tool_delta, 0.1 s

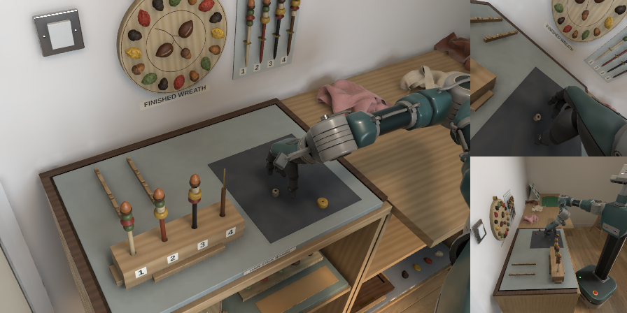R 142 719 722, 1 100 0, -52 0 85, 50, tips 15 6 127, 17 88 128, 4 55 107, -10 40 66, -22 39 59. Base. Camera 785, 3 67 74, 100 -5 0

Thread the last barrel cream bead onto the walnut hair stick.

R500500500500500500546t501481496i506518496m502548518r500500500l501500500 B500500500
